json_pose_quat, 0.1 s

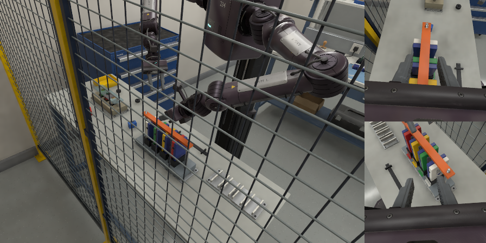R 377 4 1097, 7 74 -67, 100 -9 0, 40. L 392 178 1073, 31 -68 -67, -91 -41 0, 42. Base. Camera 664 888 1651, -34 -71 -62, -92 37 9
{"right": {"position": [0.377, 0.004, 1.097], "rotation": [0.274, -0.674, -0.616, -0.301], "gripper": 0.040}, "left": {"position": [0.392, 0.178, 1.073], "rotation": [0.222, 0.767, -0.494, 0.343], "gripper": 0.042}, "base": [0.000, 0.000, 0.000]}

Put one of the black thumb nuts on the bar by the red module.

{"left": {"position": [0.391, 0.178, 1.073]}, "base": [0.012, -0.025, -0.002]}
